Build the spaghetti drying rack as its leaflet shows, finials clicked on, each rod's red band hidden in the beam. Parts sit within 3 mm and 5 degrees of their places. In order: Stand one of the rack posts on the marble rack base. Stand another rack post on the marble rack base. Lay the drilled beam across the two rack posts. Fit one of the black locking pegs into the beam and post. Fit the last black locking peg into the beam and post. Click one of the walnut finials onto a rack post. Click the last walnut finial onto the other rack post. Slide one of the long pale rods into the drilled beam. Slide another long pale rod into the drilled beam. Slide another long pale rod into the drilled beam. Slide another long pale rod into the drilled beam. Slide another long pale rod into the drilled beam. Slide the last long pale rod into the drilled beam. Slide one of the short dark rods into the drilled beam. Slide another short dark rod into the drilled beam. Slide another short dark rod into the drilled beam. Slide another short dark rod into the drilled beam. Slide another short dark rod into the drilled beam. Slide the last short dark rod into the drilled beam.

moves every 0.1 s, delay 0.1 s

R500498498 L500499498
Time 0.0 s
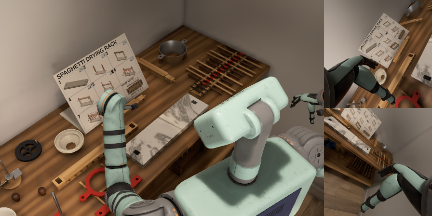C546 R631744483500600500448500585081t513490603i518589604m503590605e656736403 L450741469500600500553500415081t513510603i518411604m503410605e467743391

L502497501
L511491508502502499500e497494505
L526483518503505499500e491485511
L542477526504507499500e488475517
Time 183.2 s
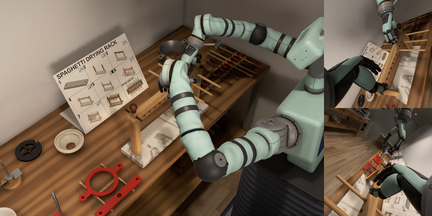C546 R522729518496599489435489425017t513524604i518554605m503554605e599715570 L502715477500600500536500407035t512484605i518437605m504437605e533700392

B499515515
B497530530
B495543543
B494551550
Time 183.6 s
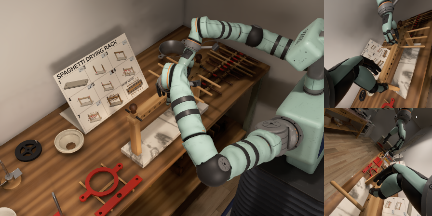C546 R516728505496599488440488421017t513524604i518554605m503554605e584715556 L499714463500600499542499409035t512484605i518437605m504437605e534700373

B495553551
B495548547
B496538537
B498523523
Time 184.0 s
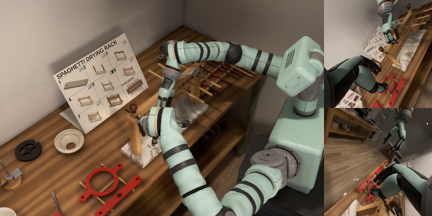C546 R499729464498599490452490413017t513524604i518554605m503554605e563715531 L488716419501600501555500416035t512484605i518437605m504437605e537700342

hold
hold
hold
hold
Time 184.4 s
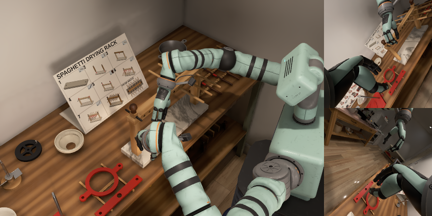C546 R499729460498599488454489412017t513524604i518554605m503554605e561715528 L489714415500600500557500418035t512484605i518437605m504437605e538700339

hold
hold
hold
hold
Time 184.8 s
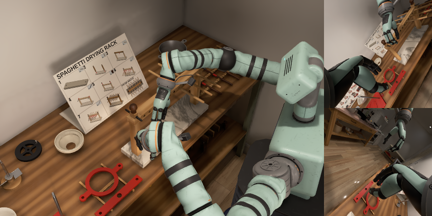C546 R498729458498599489454490412017t513524604i518554605m503554605e560715528 L488715413501600501557500418035t512484605i518437605m504437605e538700339

hold
hold
R507500509500505500500
R513501521500511500500
